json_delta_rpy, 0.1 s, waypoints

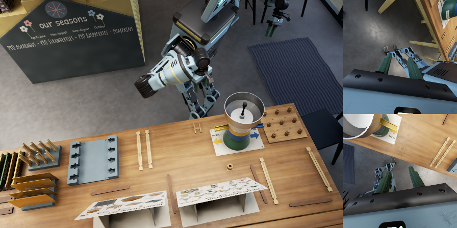R 278 -382 411, 0 0 -100, -18 -98 0, 48. L 301 406 216, 5 -56 -83, -31 -80 52, 42. Base. Camera 780 -1102 1469, -41 39 -83, 77 63 -8

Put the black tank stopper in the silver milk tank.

{"right": {"position": {"x": -2.8, "y": 0.2, "z": 1.0}, "rotation": {"roll": -0.2, "pitch": -0.1, "yaw": 0.5}}, "left": {"position": {"x": -2.4, "y": 0.0, "z": 1.3}, "rotation": {"roll": -0.2, "pitch": 0.1, "yaw": 0.3}}, "base": {"forward": -0.9, "left": 0.0, "turn_left": 0.0}}
